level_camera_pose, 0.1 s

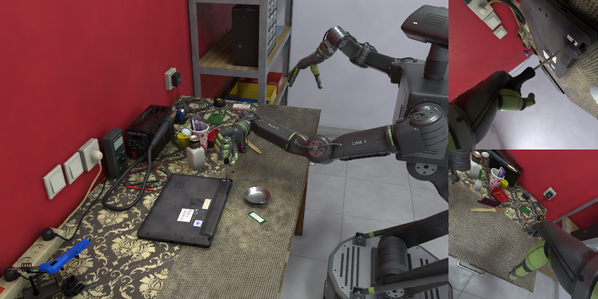R 311 662 1587, 0 100 0, -96 0 29, 96, tips 15 -12 123, 21 106 124, 4 106 125, -13 107 122, -28 104 102. L -1 727 1139, 16 8 -98, 99 -4 16, 0, tips 34 -44 120, 20 -42 64, 5 -40 64, -10 -37 60, -23 -37 55. Camera 880, -1 52 86, 100 2 0
R578665647500600500404500529096t500500500i500500500m500500500r500500500l500500500 L500682535516508402599496516000t500500500i500500500m500500500r500500500l500500500

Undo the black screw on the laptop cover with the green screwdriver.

L500679535516506401599497516000t500499500i501499499m500500499r500498499l502499500
